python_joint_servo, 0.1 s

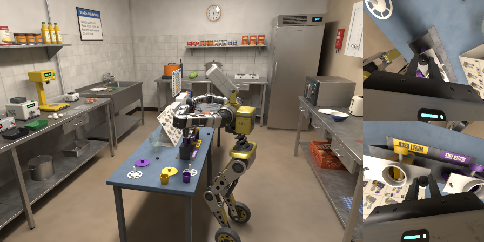R joints 91 20 -84 104 -88 96 46, 383 -22 193, 0 0 -100, -63 78 0, 25. L joints 101 55 -95 129 98 -89 -46, 334 182 193, 0 0 -100, 87 -49 0, 25. Torso joints 373. Base. Camera -424 1694 875, 44 -84 -32, -89 -46 -2
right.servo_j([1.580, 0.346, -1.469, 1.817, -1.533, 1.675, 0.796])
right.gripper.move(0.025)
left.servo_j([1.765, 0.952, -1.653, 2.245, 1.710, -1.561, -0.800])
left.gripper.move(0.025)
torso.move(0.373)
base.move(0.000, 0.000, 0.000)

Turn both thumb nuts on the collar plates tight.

right.servo_j([1.587, 0.345, -1.472, 1.813, -1.526, 1.671, 1.299])
right.gripper.move(0.000)
left.servo_j([1.770, 0.950, -1.656, 2.240, 1.711, -1.562, -1.301])
left.gripper.move(0.000)
